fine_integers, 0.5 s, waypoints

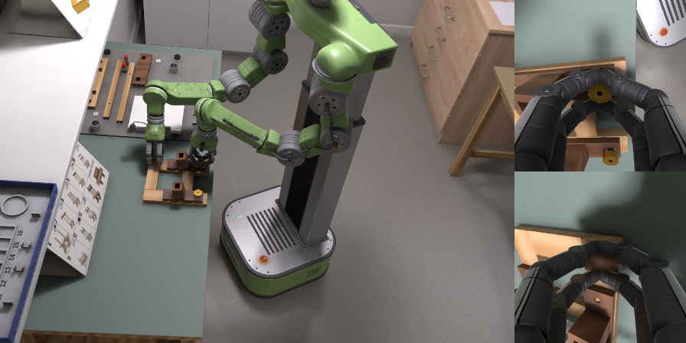R 539 -100 33, 18 37 -91, -40 -82 -41, 0, tips 18 -8 145, 18 5 144, -18 5 144, -18 -7 146. L 395 -21 54, 7 -4 -100, -81 58 -8, 0, tips 19 4 144, 18 -4 145, -18 -6 145, -18 6 145. Base. Camera 945 1208 1579, -36 -55 -76, -89 44 10
53939,-10010,3279,-26579,6200,-1290,0,1823,-800,14541,1842,497,14435,-1842,543,14427,-1842,-736,14575,39517,-2123,5386,-14207,27447,-1005,0,1879,369,14447,1842,-368,14488,-1842,-551,14509,-1842,571,14510,0,0,0

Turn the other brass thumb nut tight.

53910,-10030,2967,-26592,6220,-1277,46,1823,-510,14425,1842,602,14455,-1842,633,14417,-1842,-413,14397,39467,-2139,5404,2103,30593,-460,54,1797,-193,14262,1842,611,13990,-1842,510,14092,-1842,-452,14036,5,-5,-2
